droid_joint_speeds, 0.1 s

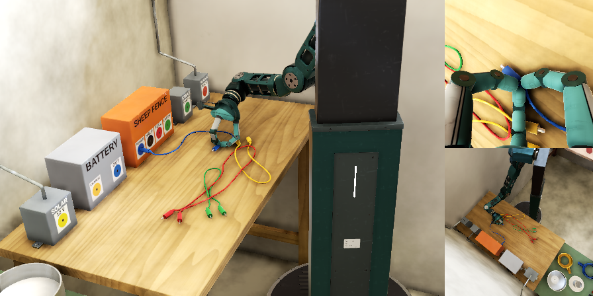R joints -48 23 55 71 -99 75, 193 399 7, -48 26 -84, 74 -40 -55, 6, tips 0 -10 134, 11 6 137, -10 6 137. Torso joints 711. Base. Camera -1570 234 983, 87 7 -49, 5 -100 -6

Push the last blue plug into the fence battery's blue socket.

[0.00, -0.02, 0.05, 0.01, -0.01, 0.04, 1.00, 0.000, 0.000, 0.000, -0.010, -0.005, -0.007, 0.000, 0.000, 0.000, 0.000, 0.000, 0.000, 0.00]
